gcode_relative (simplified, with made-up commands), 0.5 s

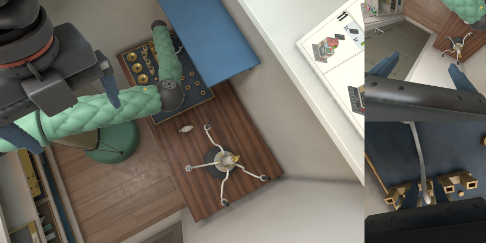R 589 326 105, 3 1 -100, 34 -94 0, 32. L 464 -313 933, -6 -28 -96, 83 51 -20, 110. Base. Camera 601 -400 1215, 5 24 -97, 99 -11 2

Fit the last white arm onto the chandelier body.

T1 G91 G1 X-1.0 Y-0.3 Z0.5 A0.2 B-0.3 C0.0 S0.0
T2 G91 G1 X-0.4 Y-0.1 Z0.1
